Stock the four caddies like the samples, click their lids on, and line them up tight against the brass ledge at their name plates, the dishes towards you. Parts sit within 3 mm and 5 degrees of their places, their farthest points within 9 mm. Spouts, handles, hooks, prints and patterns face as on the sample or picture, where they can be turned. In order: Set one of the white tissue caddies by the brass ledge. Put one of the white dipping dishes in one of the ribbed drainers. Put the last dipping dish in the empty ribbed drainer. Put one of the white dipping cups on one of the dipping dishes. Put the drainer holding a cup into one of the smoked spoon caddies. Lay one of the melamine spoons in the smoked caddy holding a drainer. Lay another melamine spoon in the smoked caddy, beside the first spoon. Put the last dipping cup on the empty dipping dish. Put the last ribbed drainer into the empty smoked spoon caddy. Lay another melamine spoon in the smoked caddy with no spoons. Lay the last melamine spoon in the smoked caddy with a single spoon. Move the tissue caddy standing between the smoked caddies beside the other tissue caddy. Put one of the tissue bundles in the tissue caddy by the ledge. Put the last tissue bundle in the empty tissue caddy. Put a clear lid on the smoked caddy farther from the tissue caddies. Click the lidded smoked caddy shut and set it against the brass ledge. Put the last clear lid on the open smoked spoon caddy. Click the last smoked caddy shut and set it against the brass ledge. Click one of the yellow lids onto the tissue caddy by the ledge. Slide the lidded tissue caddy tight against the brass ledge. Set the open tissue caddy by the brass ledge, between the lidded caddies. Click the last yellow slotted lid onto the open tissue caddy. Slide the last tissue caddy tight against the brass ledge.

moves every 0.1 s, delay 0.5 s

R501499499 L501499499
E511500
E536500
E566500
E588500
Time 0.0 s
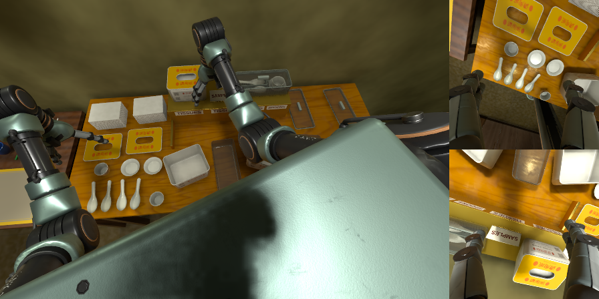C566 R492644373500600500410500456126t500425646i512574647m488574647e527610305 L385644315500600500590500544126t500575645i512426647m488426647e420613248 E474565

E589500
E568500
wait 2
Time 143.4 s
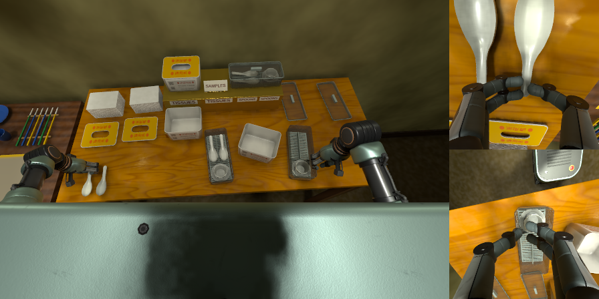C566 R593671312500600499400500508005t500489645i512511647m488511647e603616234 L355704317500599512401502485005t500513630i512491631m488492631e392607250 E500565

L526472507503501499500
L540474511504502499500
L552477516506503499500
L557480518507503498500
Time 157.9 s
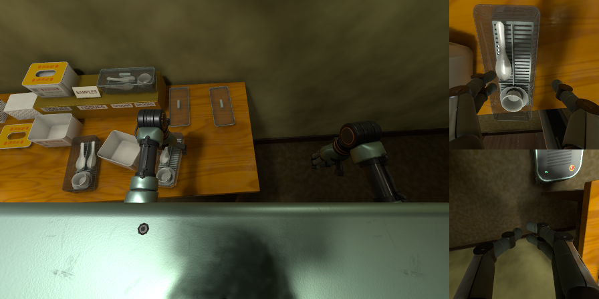C566 R592672312499600499400499508005t500489645i512511647m488511647e600616234 L447683331499600500599501490092t500555645i512446646m488446647e444626252 E500565

hold
hold
hold
hold
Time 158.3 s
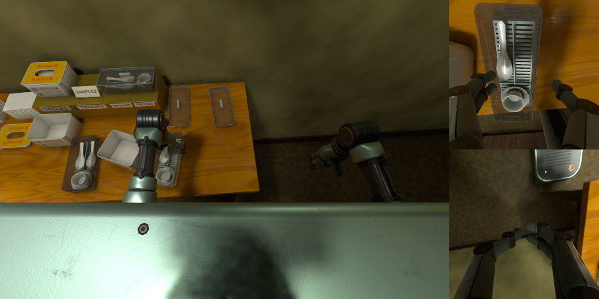C566 R593671312500600499400500508005t500489645i512511647m488511647e605616234 L448684331500600500599500490092t500555645i512446646m488446647e449626252 E500565

L494506498500499499500
L494511498
L497508499
hold
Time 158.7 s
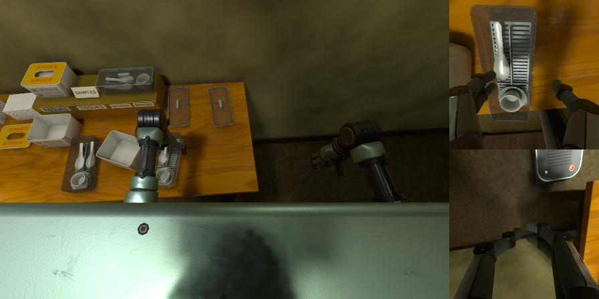C566 R592672312499600499400500508005t500489645i512511647m488511647e601616234 L447684331499600500599501490092t500555645i512446646m488446647e446626251 E500565

hold
R500499499
L499500499
hold
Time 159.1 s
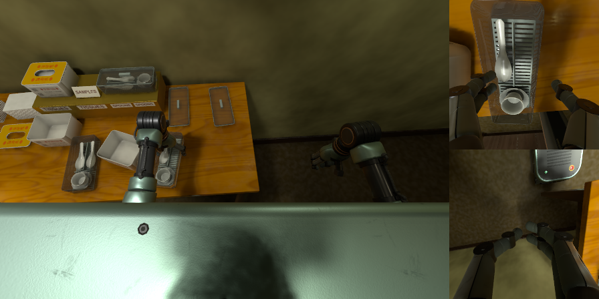C566 R593671312500600499400500508005t500489645i512511647m488511647e604616234 L447687331500600500600500491092t500555645i512446646m488446647e447626252 E500565

hold
hold
L502505499
L503512499
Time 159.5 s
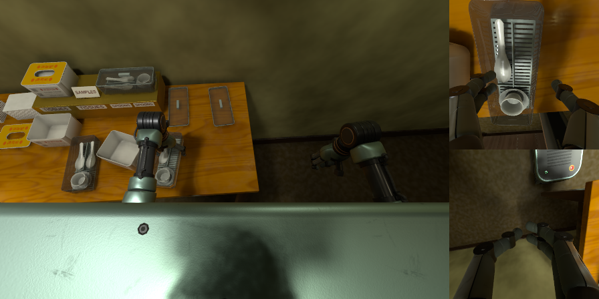C566 R593672312500600499400500508005t500489645i512511647m488511647e603616234 L446687331500600500600500491092t500555645i512446646m488446647e446626252 E500565

L502519499
L500523499
L500522499
L499518499
